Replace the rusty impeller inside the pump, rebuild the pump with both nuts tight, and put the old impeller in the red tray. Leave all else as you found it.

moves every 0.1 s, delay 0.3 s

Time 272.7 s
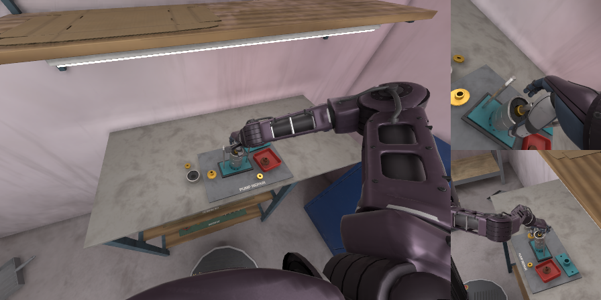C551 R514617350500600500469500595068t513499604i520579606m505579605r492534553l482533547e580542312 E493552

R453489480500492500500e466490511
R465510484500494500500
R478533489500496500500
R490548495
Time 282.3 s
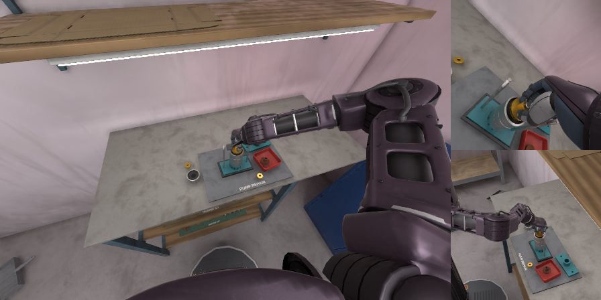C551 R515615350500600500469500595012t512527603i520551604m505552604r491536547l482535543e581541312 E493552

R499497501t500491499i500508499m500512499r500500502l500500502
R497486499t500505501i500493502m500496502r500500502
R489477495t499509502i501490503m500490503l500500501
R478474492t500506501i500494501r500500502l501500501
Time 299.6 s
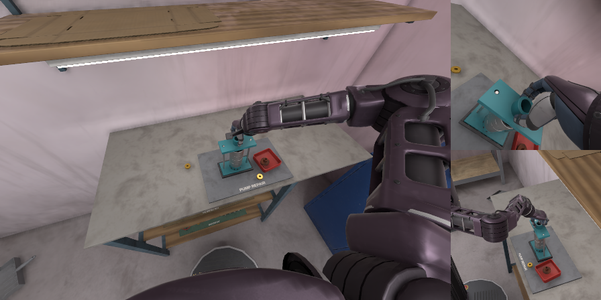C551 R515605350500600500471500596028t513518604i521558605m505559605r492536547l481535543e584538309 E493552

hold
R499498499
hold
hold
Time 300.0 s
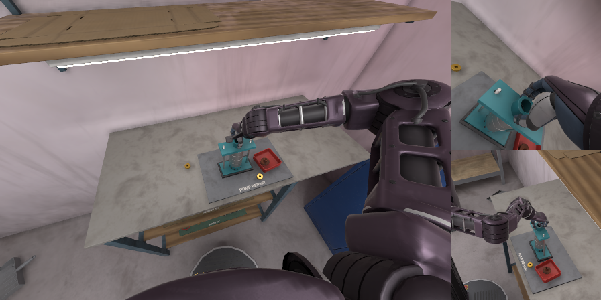C551 R515607350500600500471500596028t513518604i521558605m505559605r492536547l481535543e584540310 E493552

R499500498t502516496i499492498m500492497
Rt500499500i500499500m500499500
R499500498t500498500i500502500m500502500
Rt500497500i500504500m500504500
Rt500491500i500511500m500510500r500500501l500500501
R499499499i499509500m500511500r500499505l501497503
R499494499t500495500m500505500r500499504l500499503
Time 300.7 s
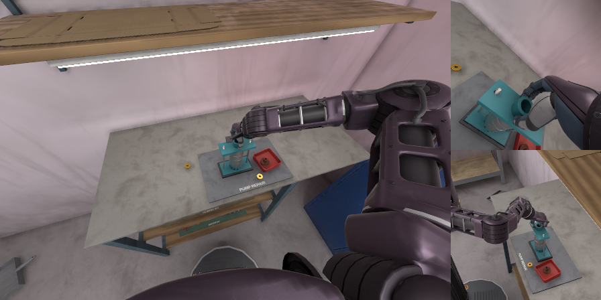C551 R515607350499600500471500596033t513515604i521560605m505561605r492536547l481535543e584541310 E493552

R498486499t500500499l501499505
R494475499500497500500t500502500r500498503
R487471499500494500500l501499503
R474484499500489499500r500499502
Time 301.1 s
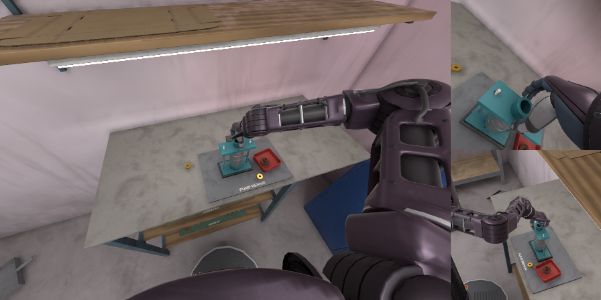C551 R515606350499600500471500596049t513508604i520569605m506570605r492535551l482534546e584540310 E493552

R463502499500484499500r500500501l500500501e476498513
R457514500500482500500r500501501l500500501e470504516
R456516500500481500500
R456516500501481500500r500501501
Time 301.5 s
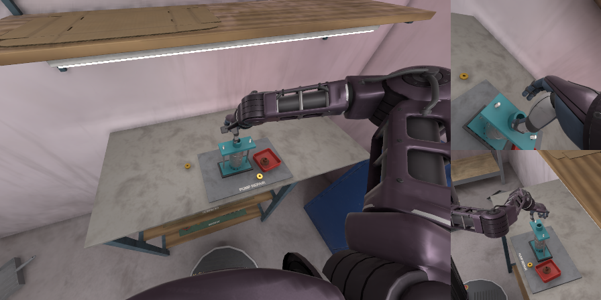C551 R507598350500600500460500592047t513509604i520569605m506569605r492533554l482533549e581535311 E493552

R457516499501481501500
R457516499500481501500r500500501
R457516499500481500500e463509510
R457516499500481500500e462508508
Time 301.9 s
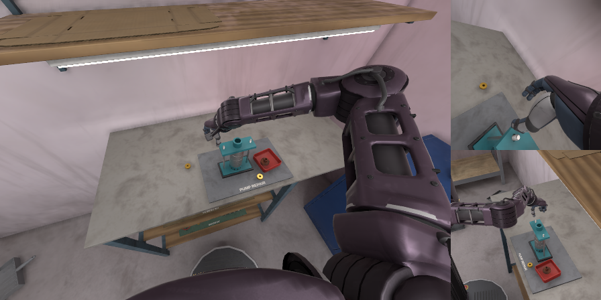C551 R490605350500600500437500578047t513510604i520569605m506569605r492534555l482533550e569538317 E493552

R457517499500481500500e461511506
R458519499501482501500e462516504
R461524499501483501500
R473535500501488500500
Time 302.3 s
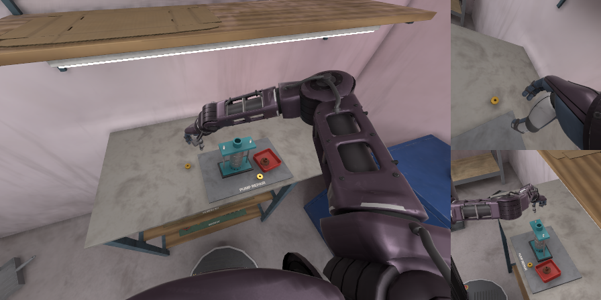C551 R472612350500600500418501557047t513510604i520569605m506569605r492534555l482533550e554542321 E493552

R486545500500494500500
R496548499
R500543499e489529496
R500531499501500500500
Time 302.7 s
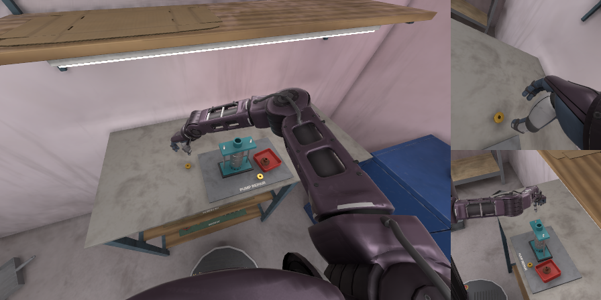C551 R459624350500600500408500539047t513510604i520569605m506569605r492534555l482533550e539551322 E493552

R499518499
R500508499
R500503499
hold
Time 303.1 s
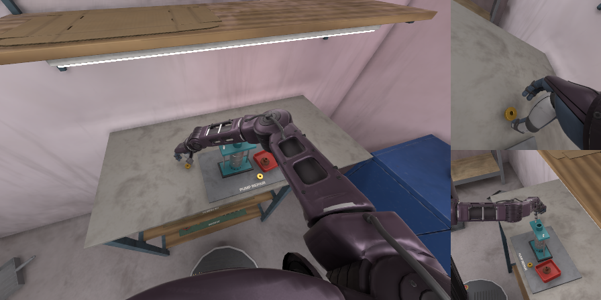C551 R458640350500600500408500538047t513510604i520569605m506569605r492534555l482533550e534564320 E493552

hold
hold
R500503498t500505500i500495500m500495500
R501508498
R501513498t500505500i500495500m500495500
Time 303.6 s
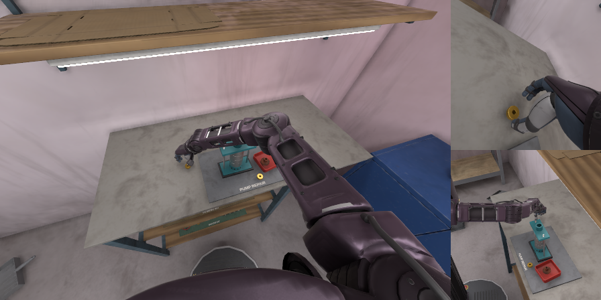C551 R458642350500600500408500538047t513510604i520569605m506569605r492534555l482533550e534565320 E493552

R501516498t500501500i500499500m500499500
R500515497t500508499i500496499m500496499r500500499l500500499
R499510498t500502500i500498500m500498500r499500500l500501500
R499505499t500510498i500494499m500495499r500500499l500500499
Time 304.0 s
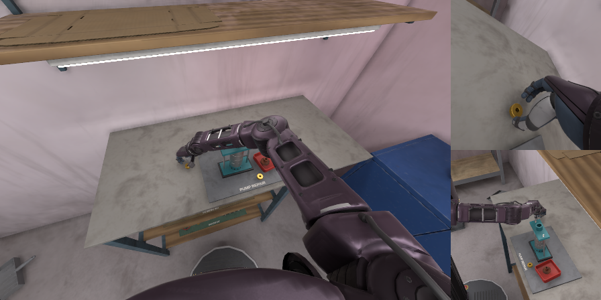C551 R459646350500600500408500538037t513514605i520564605m505564605r492534555l482533550e533568319 E493552

Rt500498500i500500501m500500501r500500501l500500501
Ri500501500
hold
Rt500503501i500495500m500495500
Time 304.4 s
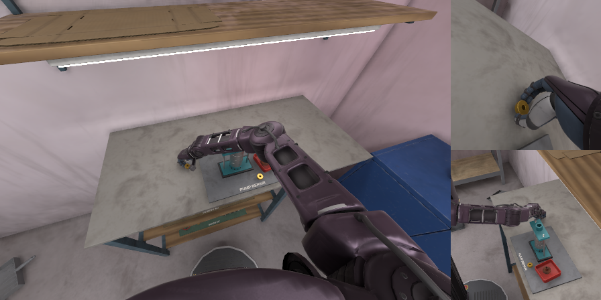C551 R459650350500600500408500538027t513521604i520560605m505560605r492534555l482533550e532571318 E493552

Ri500496500
Rt500505500i500495500m500494499
Rt500505500i500495500m500494500
Rt500501500i500495500m500499500
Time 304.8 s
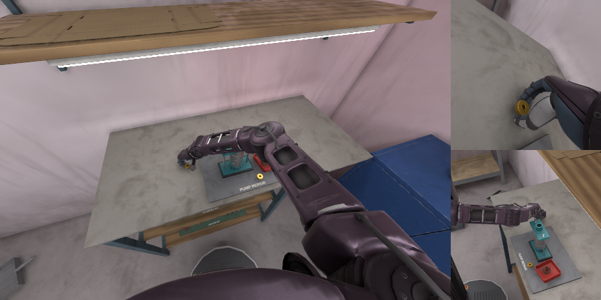C551 R459650350500600500408500538028t513519605i520559605m505559606r492534556l482533551e532571318 E493552

Ri500495500
Rt500506498i500499499m500497498r500500499l500500499
Rt501513497i499497499m499494498r500500498l500500498
Rt501516496i499496499m499493498r500500497l501500498
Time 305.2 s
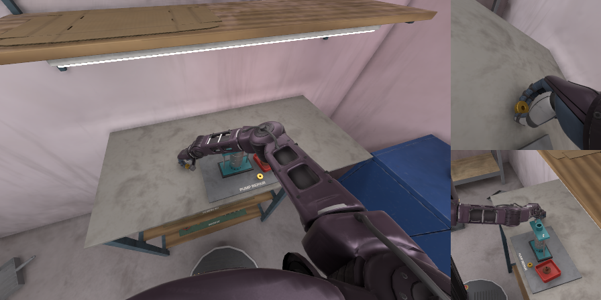C551 R459649350500600500408500538023t513520605i520555606m506556606r492534556l482533551e532571318 E493552

Ri499494498l501500498
R500498499i499493498m500492497r500500498l501501498
R500493499r500500498l501500498
R499485499r500500498l500500498
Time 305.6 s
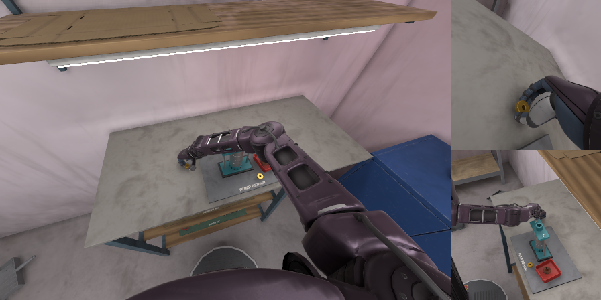C551 R459649350500600500408500538020t513523604i520555606m505556606r492534553l482533549e532571318 E493552

R499472499m500492497r500500498l500500498e506477506
R501460498500499500500t501515496r500500498l500500498e509469508
R507452498500496500500i499493498m500491497r500500498e519465507
R513450497500492500500r500501498l500501498
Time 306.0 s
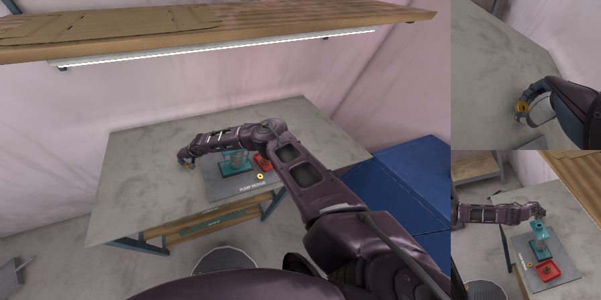C551 R459645350500600500408500538020t513522605i520554605m505556605r492533551l482533546e533569319 E493552

R523459496500487500500
R529468496500482500500
R533474496500480500500
R533475495499480500500r499501499l500501499
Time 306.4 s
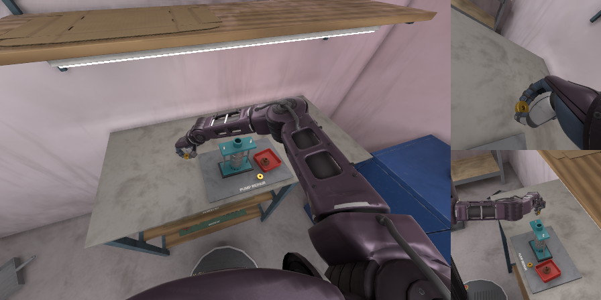C551 R463627349500600501405500531020t513522605i520554605m506555606r492534549l482534544e540556322 E493552

R533475495499480500500
R533475495500480500500
R533475495500480500500
R533475495499480499500e521493494
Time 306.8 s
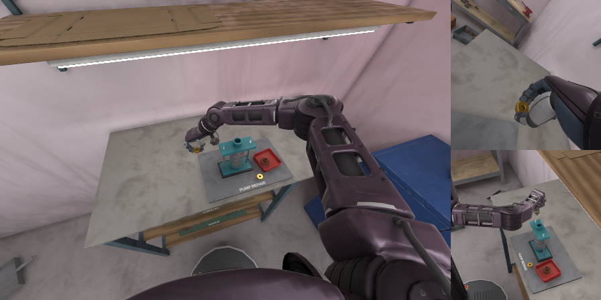C551 R476615348499600501400499504020t513522605i520554605m506555606r492535548l482535543e555554321 E493552

R533475496499480499500e517492495
R532476496500480500500e516492495
R528484496500482500500
R523492497500486500500
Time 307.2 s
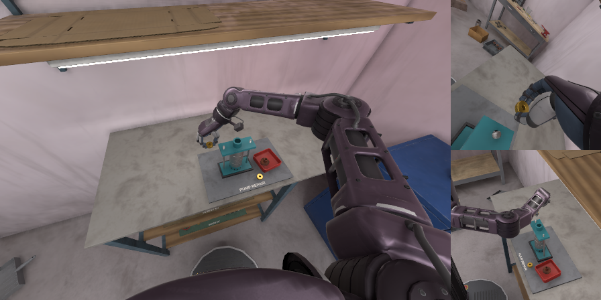C551 R490605347500600501403500476020t513522605i520554605m506555606r491535547l482535543e566553319 E493552

R513502498499492499500
R504508498
R499507498
R499504499
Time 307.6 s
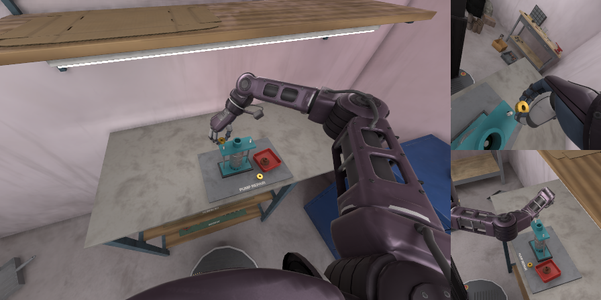C551 R501599346499600501411500455020t513522605i520554605m506555606r491535547l482535543e571551317 E493552

hold
hold
hold
R499501498
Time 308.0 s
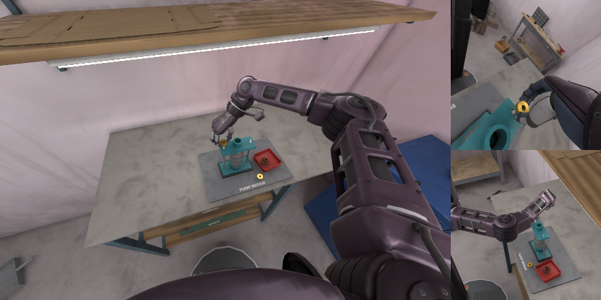C551 R502602346500600500411500454020t513522605i520554605m506555606r491535547l482535543e571552317 E493552

R500504498
R500506498
R500506498
R499505498
R499504499
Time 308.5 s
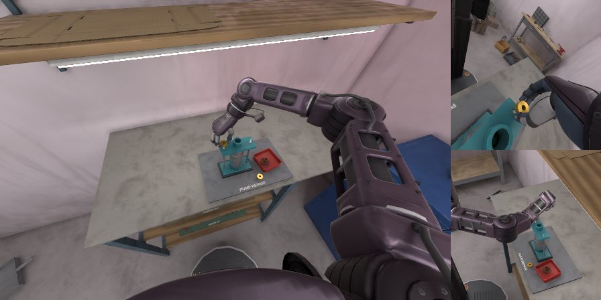C551 R502603345500600500411500454020t513522605i520554605m506555606r491535547l482535543e571553317 E493552

R498503499
hold
hold
R499501499500521500500
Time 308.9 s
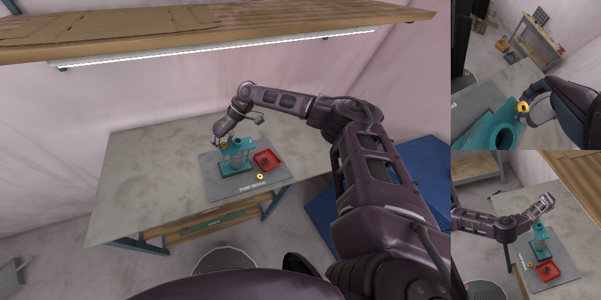C551 R502606345500600500411500454020t513522605i520554605m506555606r491535547l482535543e571554316 E493552

R499501499501542500500
R500500498501550500500e530482487
R500501499500547500500
R500501499500544501500
R500501498500542501500
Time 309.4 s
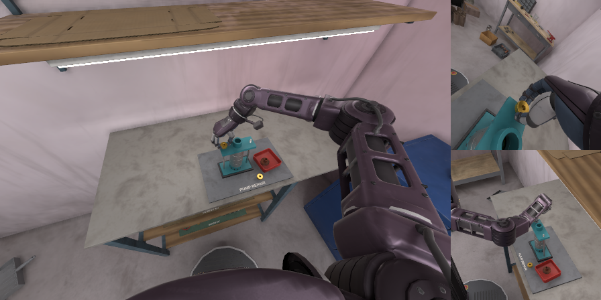C551 R502606345500600501402501481020t513522605i520554605m506555605r491535547l482535543e577553314 E493552

R500501498500542501500e503498498
R500501498499545500500
R501500498500551500500
R500500498501555500500
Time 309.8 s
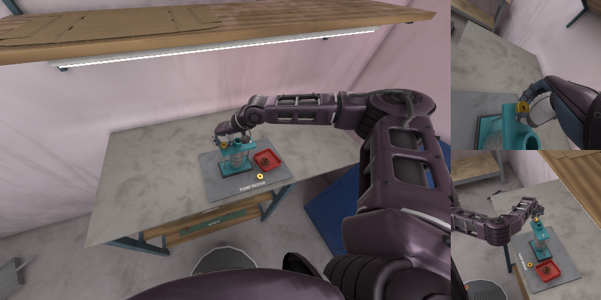C551 R502606345500600501410500543020t512523605i520554605m506556606r491535547l482535543e583545311 E493552

R500500498501555500500e466493516
R499501497500555500500e451472518
R499501497500555500500t503514496m499489496r500501499e438450514
R500500497500555499500e430443506
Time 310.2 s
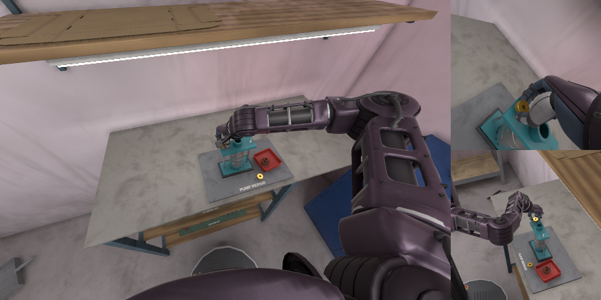C551 R502605345500600500458500591020t512523604i520555605m506557606r491535547l482535543e578548314 E493552

R501500497500554499500e431453498
R500499497501538499500e453474496
R500499497501517499500
hold
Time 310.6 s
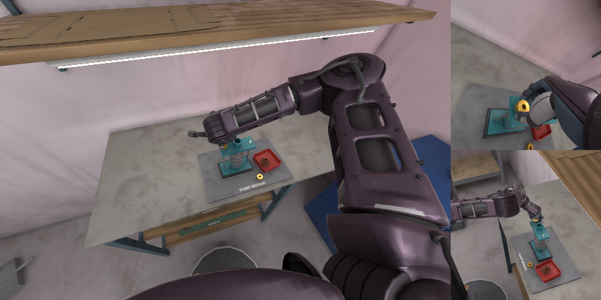C551 R502606345499600500534501594020t513524604i520555605m505557606r491536547l482535543e555531319 E493552

hold
Rt500511497m500492497e498497499
Rt500505499i499497499m500497499e496494498
R499500497499499500500t500499500i500501500m500501500e495494498
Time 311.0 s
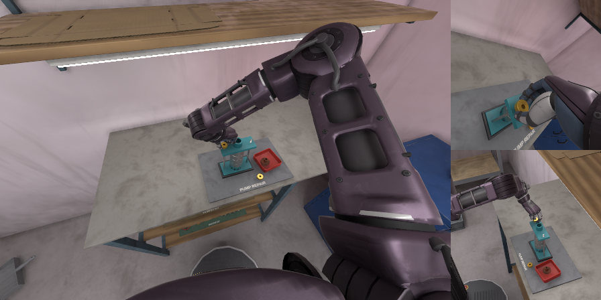C551 R502606345500600501563499577020t514524604i520556605m505556606r491536547l482535542e543525318 E493552

R500500497499496500500t500497500i500503500m500503500e498492497
R500500498500478500500t500495500i500504500m500504500e511492497
R499500499500459500500t499495500i499504500m500504500r500499503l500499503
R499499499500449500500t498497500e546504498
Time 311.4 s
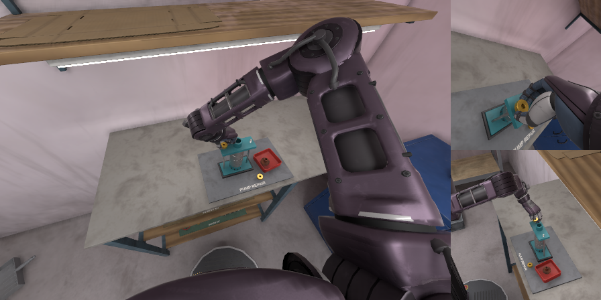C551 R502606345500600501563500578022t515523605i521557606m505557606r491536547l482535542e542523317 E493552

R500500498500447500500i500501500m500501500r500499506l501498505e560520498
R500500499500447500500r500499503l500499503e565529495
R500499500500447501500i500499500r500500502l500500502e557524490
R500499499500447501500r500500502l500500501e543515488
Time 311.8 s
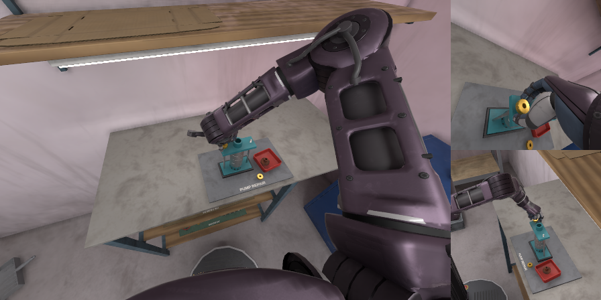C551 R502606345500600500519500598031t514518605i520562606m505562606r491535549l481534545e552521317 E493552

R499500498500448500500l501500501
R499500499500459500500l500500501
R498499500500470501500m500499499r500500502l500500501
R498498500501477501500e493486498
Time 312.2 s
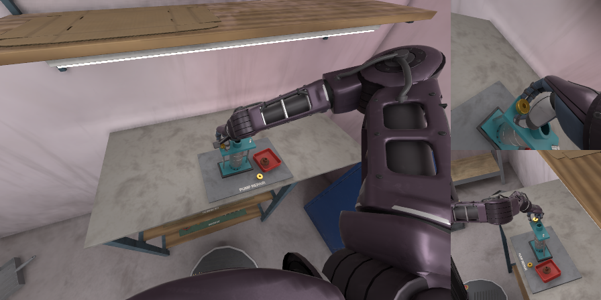C551 R502606345500600499446501584031t513518605i520561606m505562606r491534553l481534548e573531313 E493552

R499498501501478500500e504506500
R499499500501475500500l501500501e518534502
R500500499500469500500e521552503
R501500499500463500500
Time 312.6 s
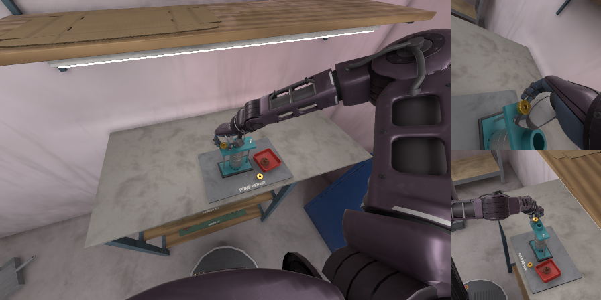C551 R502606345500600500413500549031t513518605i520561606m505561605r492534555l482533549e573525312 E493552

R499500499500457500500
R497500498500451500500
R497500498500461500500
R499499498500480501500
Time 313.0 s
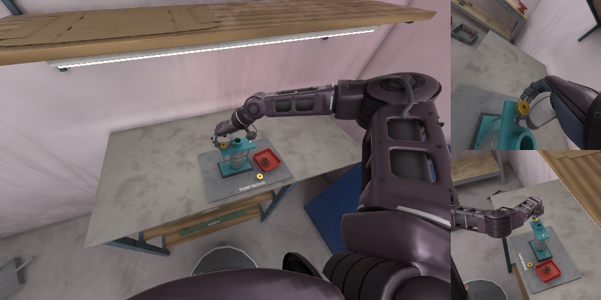C551 R502606345500600500400500509031t513518605i520561606m505561605r492534555l482533550e578541313 E493552

hold
hold
hold
hold
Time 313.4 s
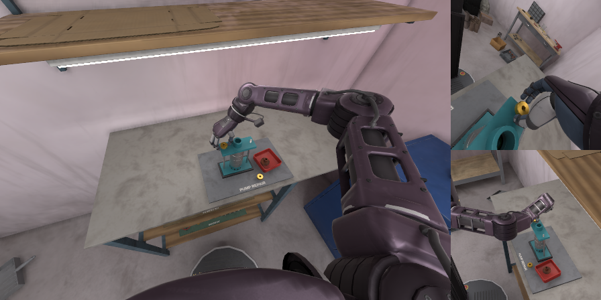C551 R502606345499600500409499458031t513518605i520561606m505561605r492534555l482533550e573550316 E493552

R498500500
R498500500
hold
hold
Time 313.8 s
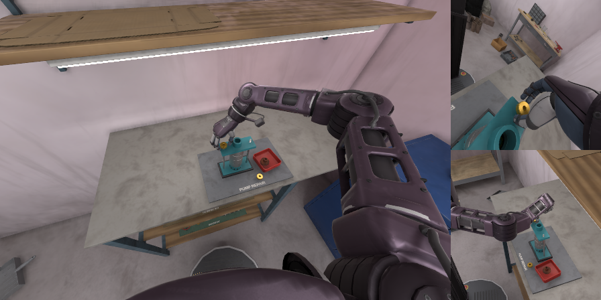C551 R502606345499600500409499458031t513518605i520561606m505561605r492534555l482533550e572550316 E493552

Rt500505500i500494500m500496500
hold
Rt500505500i500494500m500496500
R498499499500501499500t499500500i500493500m500496501
R498499499i500495499m500496500
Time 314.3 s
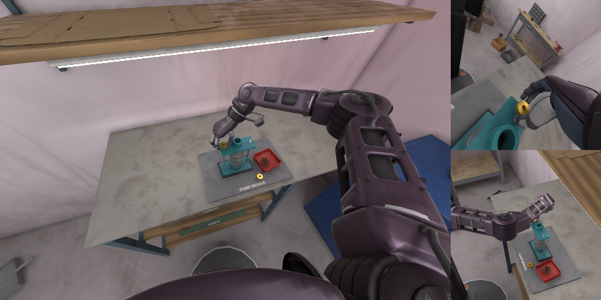C551 R502606345499600500409499458029t513519605i520560606m505560605r492534555l482533550e572550316 E493552

R498499499501504500500i500499499m500495500
R500500500501522500500t500503499i499497499m500499499e514491494
R500500500500540500500t501510498i499494499m500498499r500500499l500500499
R500500499500545500500t501515497i499492498m500495498r500500497l500500498e519474489
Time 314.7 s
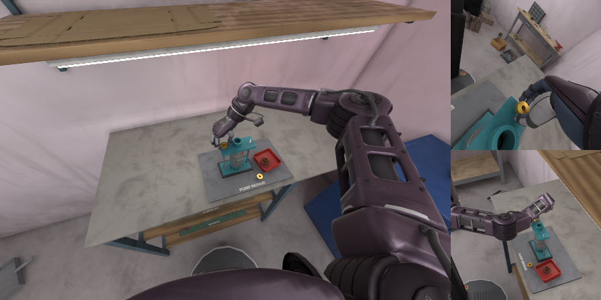C551 R502606345500600500409500459023t513519605i520553606m505555606r492534555l482533550e572549317 E493552

R500500499500541500500t502517496i498489497m500492497
R499499499500537500500l501500498
R499499498500533500500t503515496r500500498l501500498
R500500498500530501500r500500498e498487498
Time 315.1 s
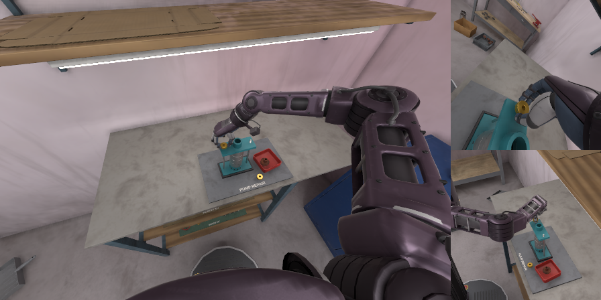C551 R502606346500600500400500503020t512521604i521553606m505555605r492534554l482533549e578543314 E493552

R499500498500529500500t504515496r500500498l500500498e508512499
R500500498500535500500
R500500498500545500500t505515496r500500498l500500498
R500499498500552500500
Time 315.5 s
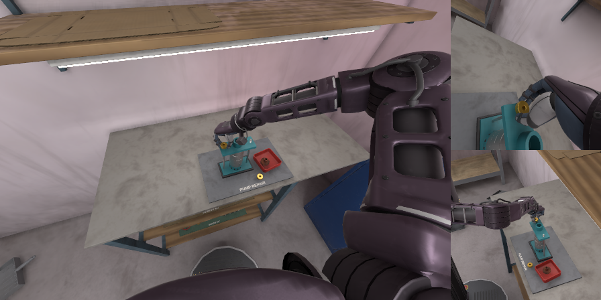C551 R502606345500600500413500549019t511522604i520552606m505555605r492534552l483533547e578532312 E493552

R499499498500555500500e472505514
R499500498500554500500t505514496i498488496m500491496r500501498l500501499e454487515
R499500497500554499500e442469512
R499499497500554499500e435462506
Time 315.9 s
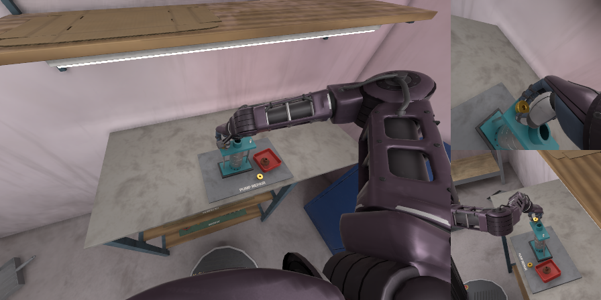C551 R502606345500600500455500589019t511522604i520553606m505555606r492534549l482533544e576539314 E493552

R499499497500554499500e433464499
R499499497500543499500e447474495
R499498497500523499500
hold
